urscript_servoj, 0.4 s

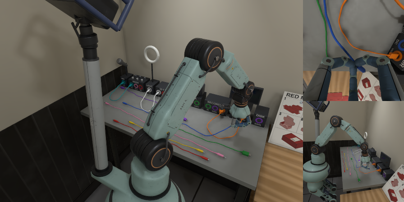R joints 24 27 100 3 38 -3, 473 -227 87, 11 -8 -99, 91 -39 13, 0, tips 0 -4 130, 9 7 131, -7 4 130. Torso joints 269. Base. Camera -437 -279 786, 70 46 -54, 52 -85 -4
servoj([0.4258, 0.4714, 1.7426, 0.0504, 0.6674, -0.0539])
rq_move(255)
set_thumb([0.000, -0.004, 0.130])
set_index([0.009, 0.007, 0.131])
set_middle([-0.007, 0.004, 0.130])
set_torso([0.269])
set_base([0.000, 0.000, 0.0000])

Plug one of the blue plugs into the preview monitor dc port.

servoj([0.4060, 0.4834, 1.7211, 0.1191, 0.6528, -0.3799])
rq_move(237)
set_thumb([0.000, 0.011, 0.118])
set_index([-0.012, -0.007, 0.110])
set_middle([0.013, -0.007, 0.111])
set_base([0.000, 0.000, -0.0002])
